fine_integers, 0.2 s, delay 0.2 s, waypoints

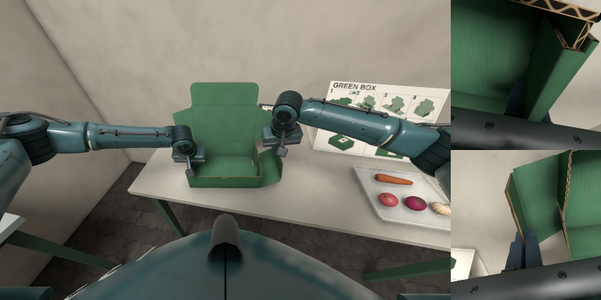R 488 -187 115, 20 -16 -97, 2 99 -16, 2. L 509 128 22, 31 0 -95, 1 100 1, 9. Base. Head 0 45. Camera 109 -1 504, 71 0 -71, 0 -100 0
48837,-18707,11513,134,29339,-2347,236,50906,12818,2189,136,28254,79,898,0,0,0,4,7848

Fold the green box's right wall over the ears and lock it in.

49047,-12839,14281,541,28969,-4958,50,50910,12834,1389,201,28232,-31,0,-7,-6,2,6,7847
